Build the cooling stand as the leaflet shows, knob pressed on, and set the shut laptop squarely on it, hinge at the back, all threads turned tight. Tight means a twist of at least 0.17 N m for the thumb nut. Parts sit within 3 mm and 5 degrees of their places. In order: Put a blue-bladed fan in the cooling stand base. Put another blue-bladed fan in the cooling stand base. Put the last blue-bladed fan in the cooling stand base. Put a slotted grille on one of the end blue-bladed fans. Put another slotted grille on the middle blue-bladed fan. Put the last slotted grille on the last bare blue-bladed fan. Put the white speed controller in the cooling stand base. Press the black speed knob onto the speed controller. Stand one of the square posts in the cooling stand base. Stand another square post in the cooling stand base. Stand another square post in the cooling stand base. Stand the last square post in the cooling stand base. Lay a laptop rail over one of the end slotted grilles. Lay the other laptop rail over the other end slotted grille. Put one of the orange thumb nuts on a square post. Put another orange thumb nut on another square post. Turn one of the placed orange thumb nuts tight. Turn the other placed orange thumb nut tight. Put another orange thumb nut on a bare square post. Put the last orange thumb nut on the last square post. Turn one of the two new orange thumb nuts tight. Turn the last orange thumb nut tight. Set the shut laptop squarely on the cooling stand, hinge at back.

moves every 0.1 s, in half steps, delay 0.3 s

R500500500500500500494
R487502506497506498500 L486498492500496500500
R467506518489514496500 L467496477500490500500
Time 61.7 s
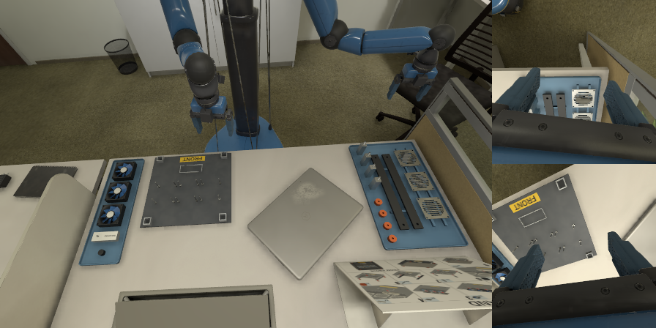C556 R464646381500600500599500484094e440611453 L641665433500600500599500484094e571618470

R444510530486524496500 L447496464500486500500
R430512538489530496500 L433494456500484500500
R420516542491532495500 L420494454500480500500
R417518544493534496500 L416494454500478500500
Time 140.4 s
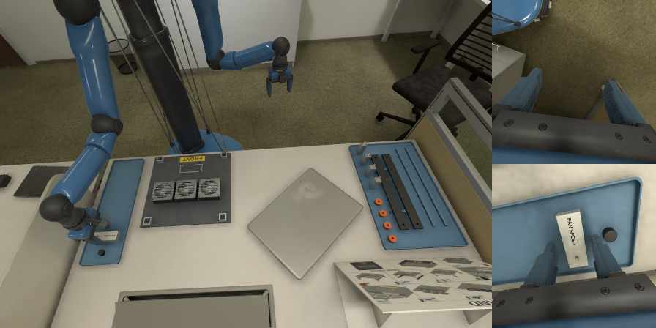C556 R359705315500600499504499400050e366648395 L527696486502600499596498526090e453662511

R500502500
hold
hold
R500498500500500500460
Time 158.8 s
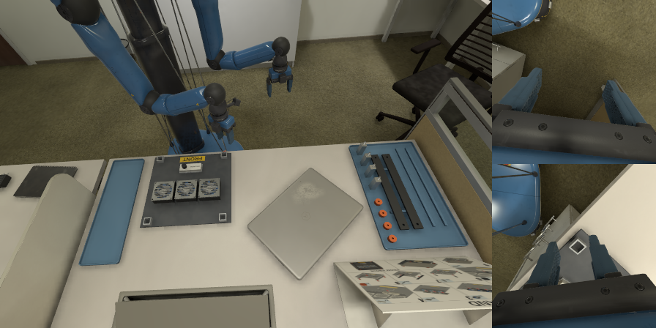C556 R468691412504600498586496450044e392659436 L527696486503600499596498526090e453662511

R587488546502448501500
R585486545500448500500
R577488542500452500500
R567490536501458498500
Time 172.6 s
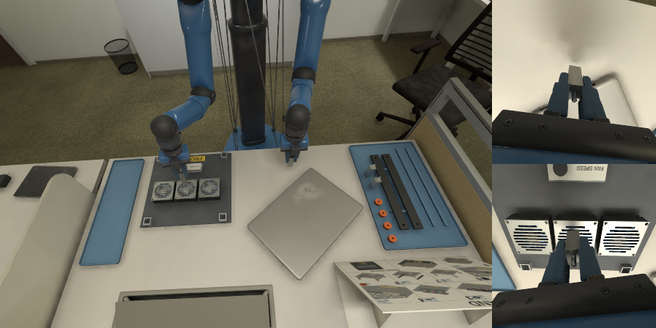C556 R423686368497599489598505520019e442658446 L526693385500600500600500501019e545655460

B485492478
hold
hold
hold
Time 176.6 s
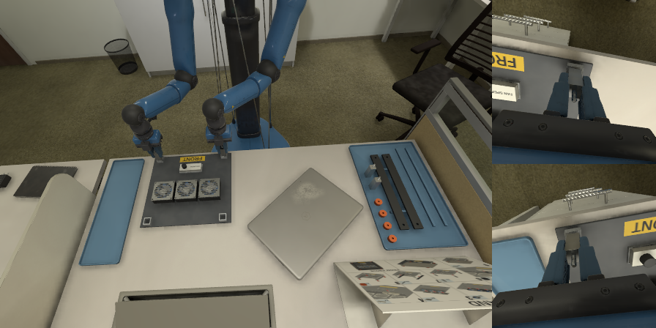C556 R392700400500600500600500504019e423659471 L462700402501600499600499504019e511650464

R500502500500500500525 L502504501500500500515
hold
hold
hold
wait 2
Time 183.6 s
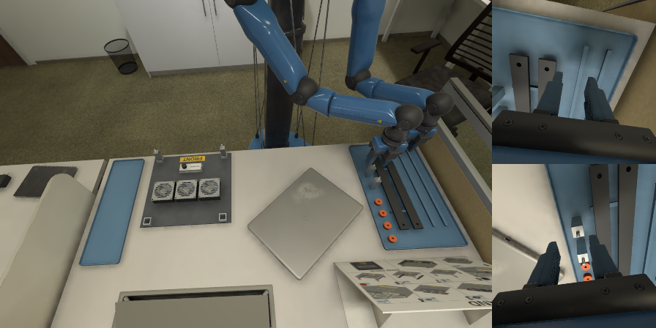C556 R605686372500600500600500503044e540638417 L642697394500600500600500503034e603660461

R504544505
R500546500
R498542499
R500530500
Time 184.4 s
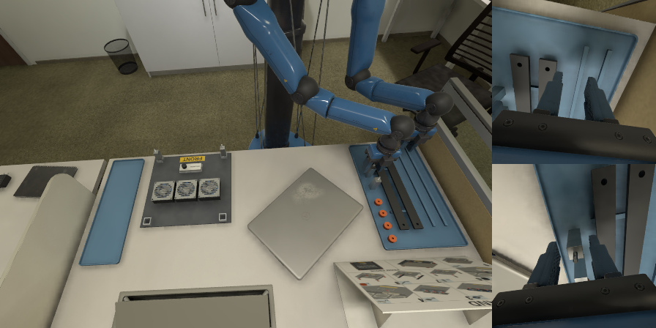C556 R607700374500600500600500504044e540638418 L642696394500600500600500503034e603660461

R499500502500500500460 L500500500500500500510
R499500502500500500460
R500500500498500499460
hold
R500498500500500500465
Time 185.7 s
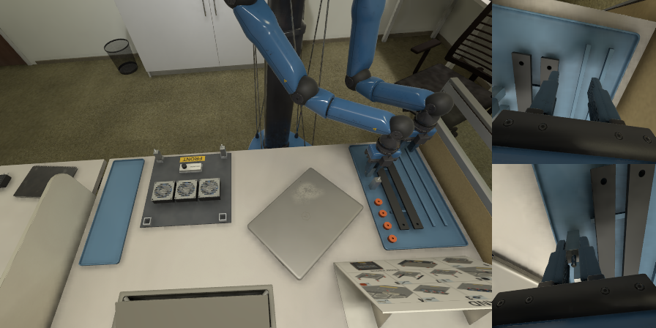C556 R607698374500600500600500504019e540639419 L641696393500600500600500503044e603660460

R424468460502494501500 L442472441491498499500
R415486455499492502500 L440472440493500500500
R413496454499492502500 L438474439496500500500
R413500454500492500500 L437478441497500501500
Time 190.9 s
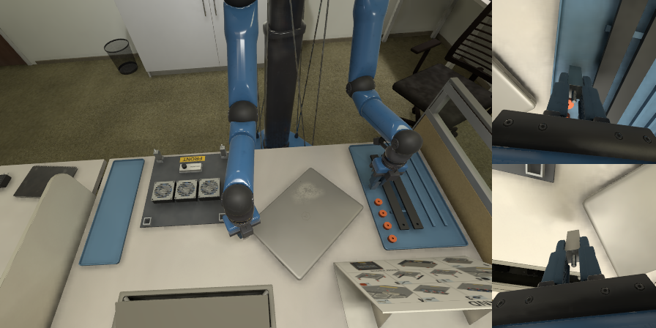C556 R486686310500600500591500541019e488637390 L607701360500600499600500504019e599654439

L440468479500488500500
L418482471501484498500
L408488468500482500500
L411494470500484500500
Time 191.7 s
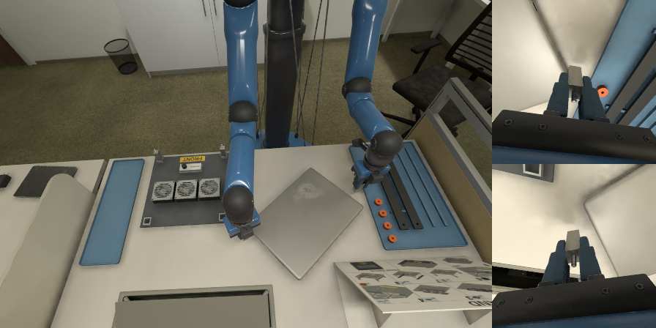C556 R486689310500600500591500541019e488637390 L585692352501600500598499518019e591650430

hold
L502500501
hold
B500499499
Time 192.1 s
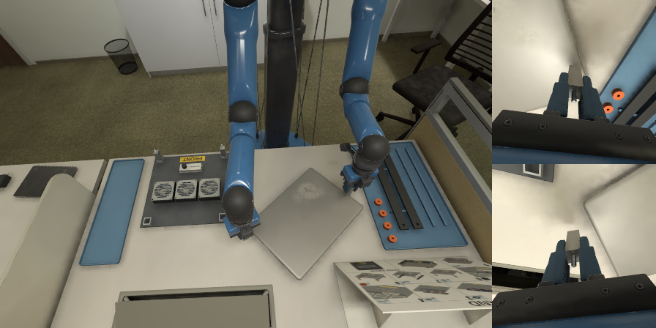C556 R486689310500600500591500541019e488637390 L578692350500600499597500523019e588648428

B503495491
B507486476
B511477460
B514469448
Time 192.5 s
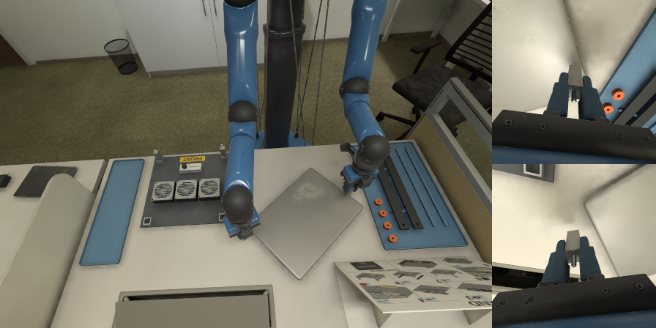C556 R485689310500600500591500541019e487637390 L578692349500600499597500523019e588648428

B517464439
R496502500501500498500 B517461434
B516462436
B515466443
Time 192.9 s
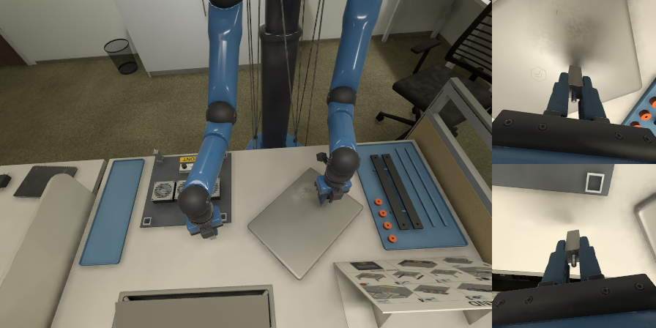C556 R453689311500600500596500528019e469637390 L550693338500600499600500510019e573648416

B512473453
B509482467
B505491483
hold
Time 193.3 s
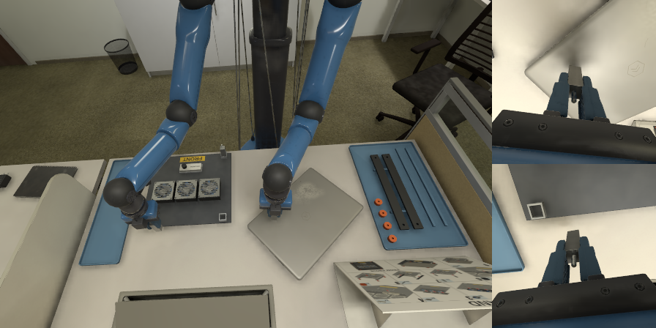C556 R406689320501600500600499510019e437637394 L507693328500600499600500491019e544648400

hold
hold
hold
hold
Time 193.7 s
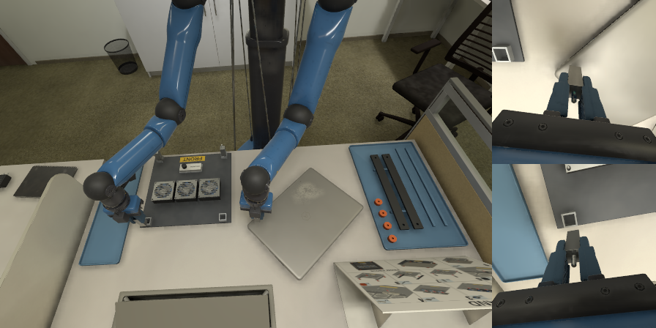C556 R396689324501600500600499505019e427637398 L497693327500600499599500486019e534648397

hold
hold
hold
R494492510 L477494503500496500500
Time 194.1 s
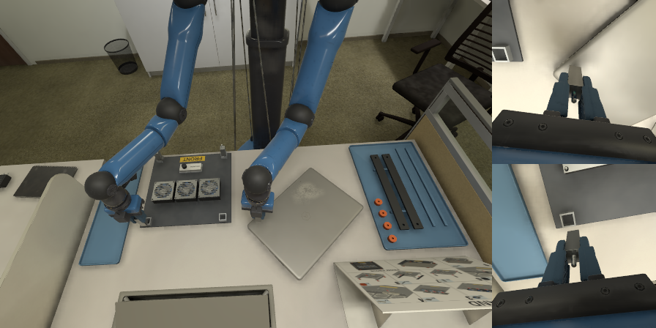C556 R397689324500600500600500505019e427637397 L497693327500600499599500486019e535648397

R486490520502502501500 L451488504500492500500
R488504516 L432486505500490500500
R494518506 L420488507500488500500
R497516501 L413488507500488500500
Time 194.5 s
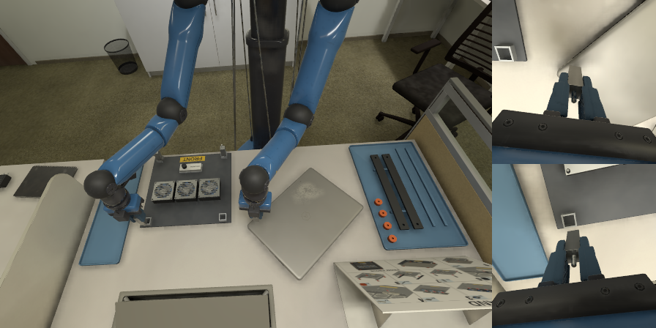C556 R396688325500600500600500505019e427637398 L494692327500600500599500489019e534647396

R501508498 L413486507499488502500
L423488506499488502500
L437492505499490502500
L463504504499494502500
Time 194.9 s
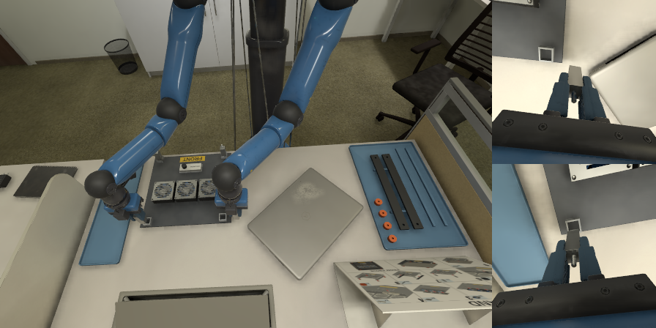C556 R394691326500600501600500504019e427638399 L476689328501600500600499498019e524642393

L489516503
L502516501
L503510499
hold
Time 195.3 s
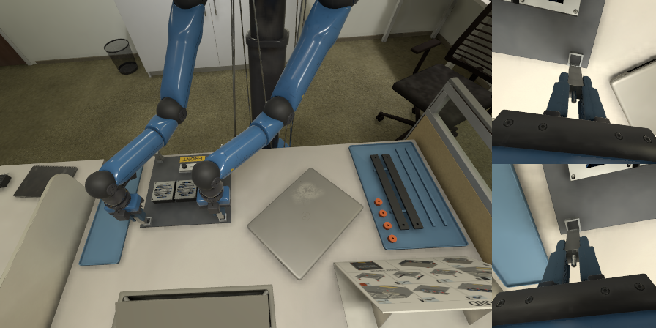C556 R395691326500600501600500504019e427638399 L464689329500600499600500504019e516636391

hold
hold
hold
hold
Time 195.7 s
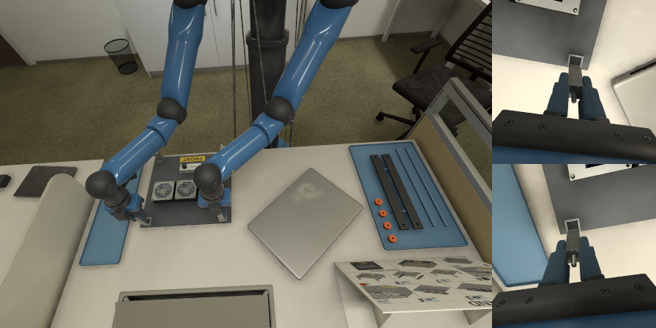C556 R395691326500600501600500504019e427638399 L465692329500600499600500504019e517636391

R499498502
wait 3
R501508510 L501508510501500498500
R502516517 L501518519
R499518513 L499518513
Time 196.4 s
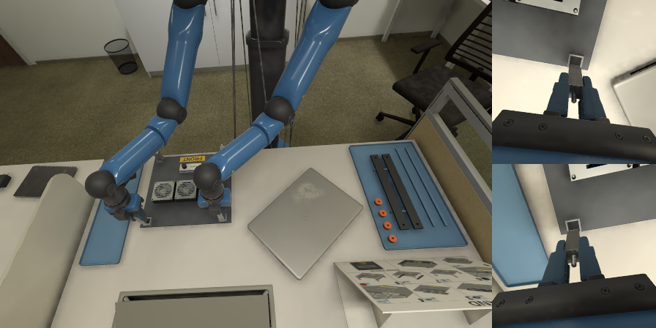C556 R395691326500600501600500504019e427638399 L465691329500600499600500504019e517636391

R500514504 L500514504
R502512501 L502512501
R500512500 L502514501
R500514500 L500516500
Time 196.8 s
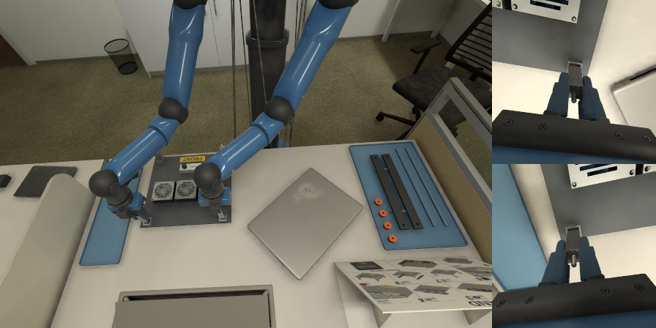C556 R395694329500600501600500504019e427640401 L465694332500600499600500504019e517637392

R499516502 L500516500
R501514503 L500512500
R502510501 L502510501
R502506501500500500500
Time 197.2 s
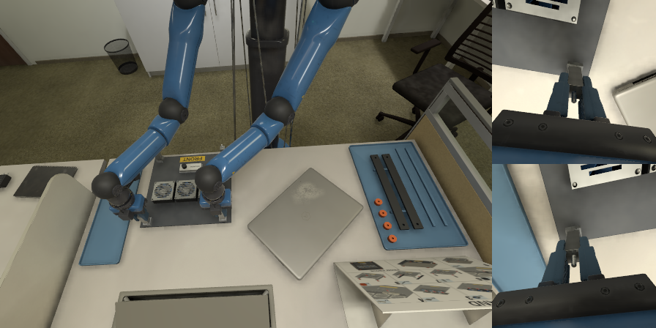C556 R395697329500600501600500504019e427640401 L465698332500600499600500504019e517637392

hold
hold
R499502502500500500517 L500502500500500500515
hold
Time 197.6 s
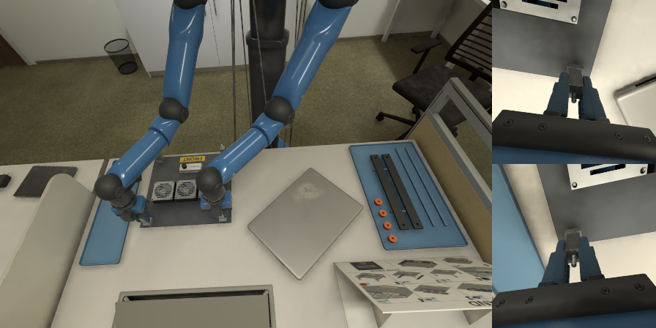C556 R395700329500600500600500504019e427641402 L465700331500600499600500504019e517637392

hold
hold
hold
R501498498
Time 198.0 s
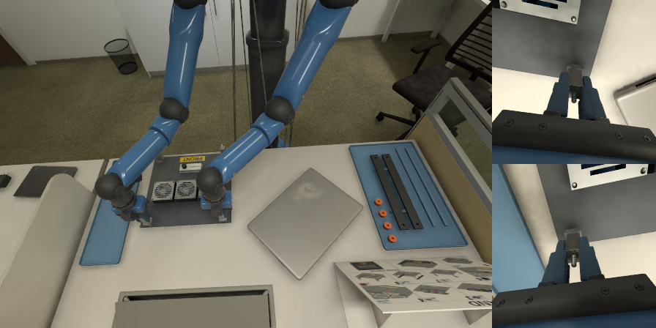C556 R395700329500600500600500504023e427641402 L465700332500600499600500504019e517637392

hold
hold
R500484500 L499486502
R500460500 L499460502
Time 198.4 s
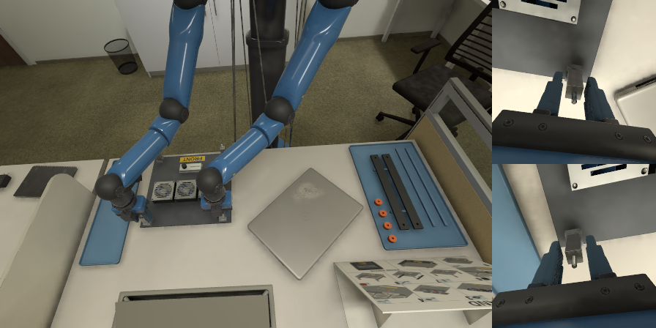C556 R395700329500600500600500504036e427641402 L465700331500600499600500504034e517637392

R506440501 L505438503
R516428500500502500500 L518426506500502500500
R541440496501506498500 L540440514501506498500
R574470492501508498500 L570474527501510498500
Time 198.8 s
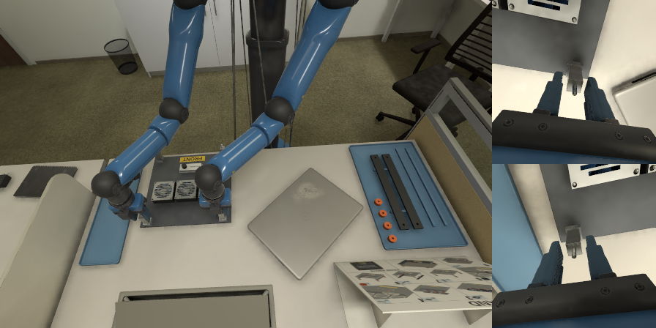C556 R395694329500600500600500504036e427641402 L465694332500600499600500504034e517637392

R597494489502508501500 L591500534502512501500
R602500487502510501500 L597510535502512501500
R601498489500510500500 L595514536497512501500
R598500490498510499500 L593518535495512501500
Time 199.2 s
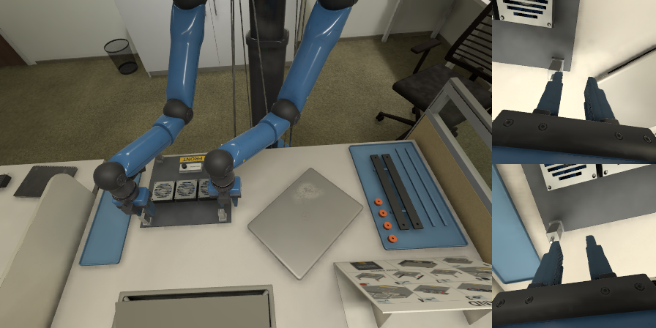C556 R407684328500600500600500500036e431642401 L476685336500600499600500498034e523643396

R598500490498510499500 L593518535495512501500
R598500490501510498500 L593516535495512501500
R599500488501510498500 L595516536496514500500
R599500488500510500500 L595516536498514499500
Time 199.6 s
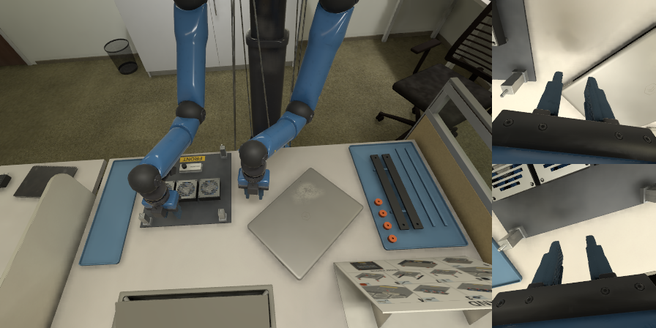C556 R429684325500600500600500492036e441644402 L497688344498600496599502489034e537654408

R598500490500510500500 L593516535499512497500
R598498490500510500500 L593516535502512497500
R599500488498510499500 L593516535502512497500
R599506488498510499500 L593516535502512497500
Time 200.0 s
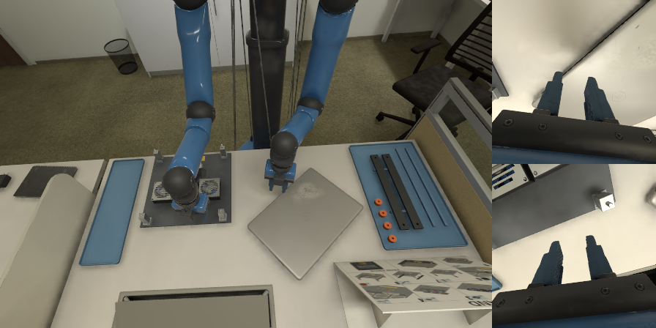C556 R451684323499600501599501484036e450644401 L518691352497600494598502479034e550660422

R598512490501510498500 L587514534505512496500
R598516490501510498500 L575512530505510496500
R597518489498510499500 L552508521502506497500
R594518490498508499500 L523504509
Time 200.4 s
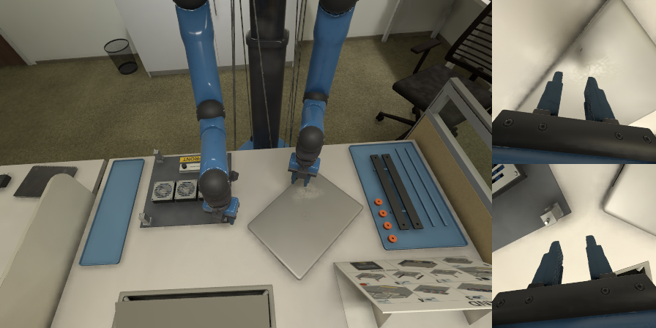C556 R474685320499600500597501476036e460642398 L538695360498600496595501470034e557662435

R588516491500508500500
R577514491500508500500
R554510494498506499500
hold
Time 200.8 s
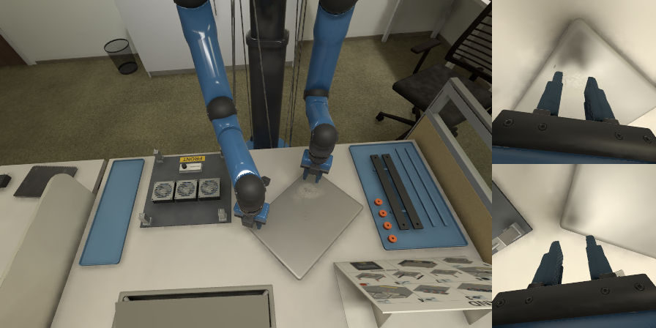C556 R495690318499600501595501469036e470636395 L548696364499600497594500466034e558662441

R503498499
hold
hold
R500500500
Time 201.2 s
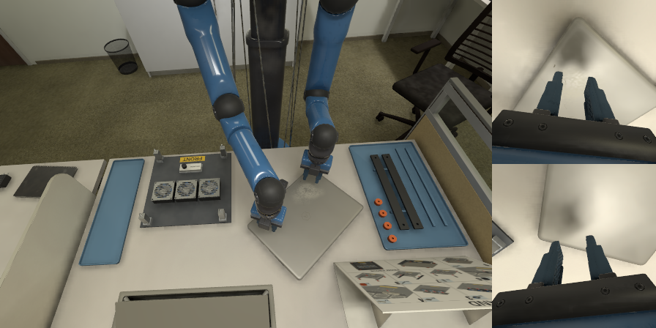C556 R505691317499600500594501466036e476632392 L547696363499600497594500466034e558662440

hold
R500500500
R500500500
hold
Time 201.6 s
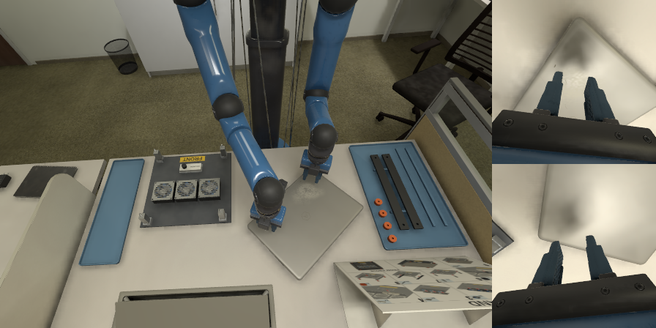C556 R505691317500600500594500466036e476632392 L547696363500600497594499466034e558662440

R500500500
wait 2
B499504504
B497511511
B494520518
B491527525
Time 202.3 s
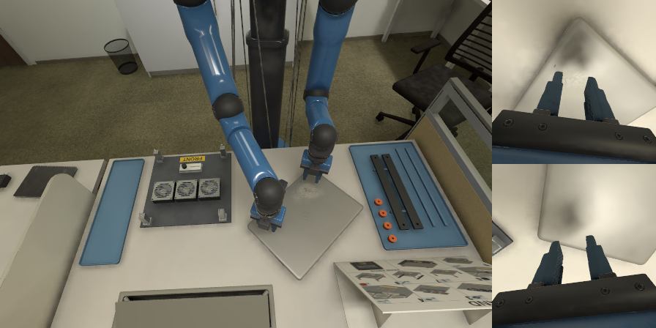C556 R505692317500600500594500466036e476632392 L547696363500600497594499466034e558662440

B489534532
B488539537
B486543540
B485545542
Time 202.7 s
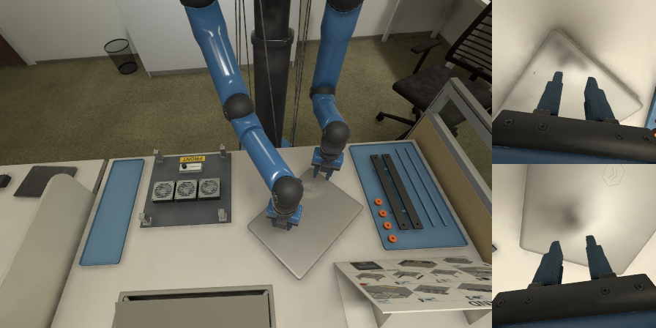C556 R520692318500600500596500471036e488632392 L560696367500600497596499471034e568662444

B485546544
B485545544
B485543542
B487541539
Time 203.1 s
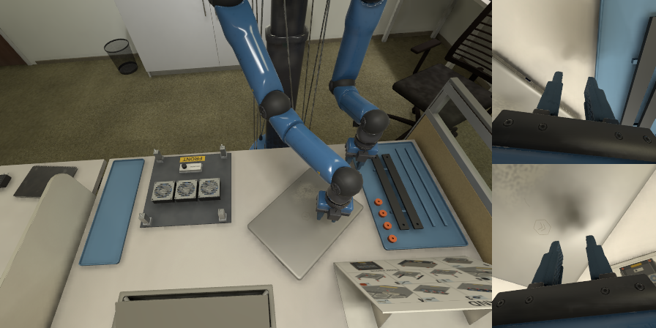C556 R558692325500600500598500483036e517632393 L592696378500600497599499483034e589662456

B489537535
B490530529
B492523523
B495516516
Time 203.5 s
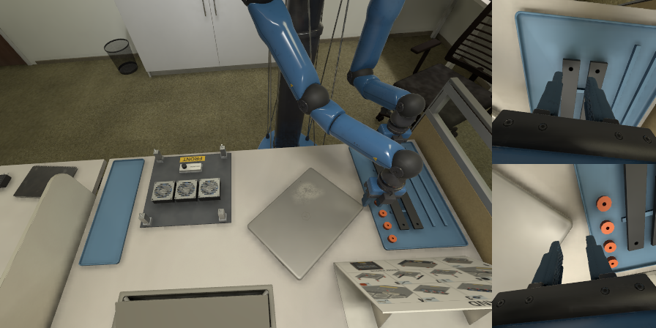C556 R597691337500600500600500496036e547632399 L624696394500600497600500496034e610662470

B498508508
hold
hold
hold
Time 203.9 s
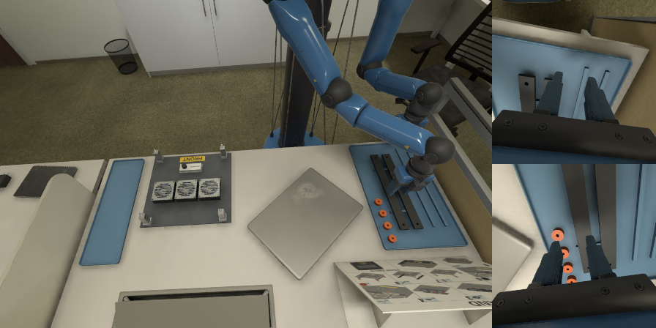C556 R618691346499600500600501503036e563632404 L640696405500600497600500504034e621662480

hold
hold
R511520532
R518540557
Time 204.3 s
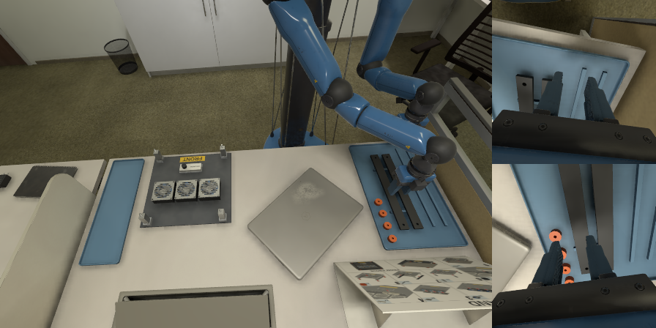C556 R618692346500600500600500503036e564632404 L640696405501600497600499504034e622662480

R513550554500498500500
R502548536
R498548520
R500542504
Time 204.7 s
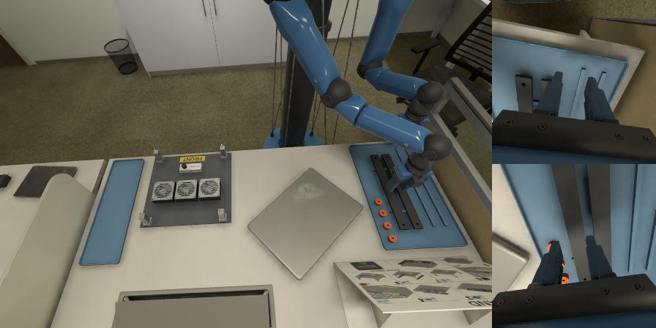C556 R620696352500600500600500504036e563635409 L641696405501600497600500504034e622662480

R500530500
R500518500
R500508500
hold
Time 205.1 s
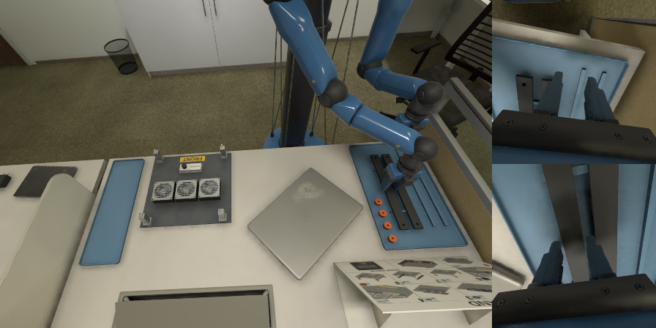C556 R621707357500600500600500504036e563637411 L640696405501600497600499504034e622662480

hold
hold
R500500500500500500464 L500500500500500500503
hold
